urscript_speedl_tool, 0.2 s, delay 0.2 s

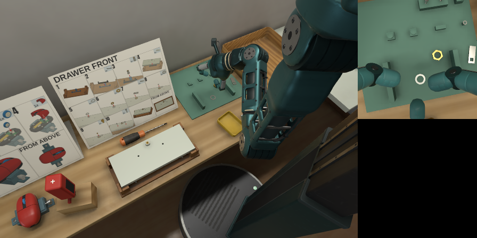R 157 697 639, -9 92 39, 98 16 -16, 34, tips 0 -31 138, 20 11 136, -20 11 135. Base. Camera 831, 2 85 53, 100 -3 0

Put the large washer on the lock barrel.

speedl(in_tool([0.023, 0.015, 0.023, -0.02, -0.05, 0.03]), a=5)
rq_move(199)
set_thumb([0.000, 0.000, 0.000])
set_index([0.000, 0.000, 0.000])
set_middle([0.000, 0.000, 0.000])
set_base([0.000, 0.000, 0.00])
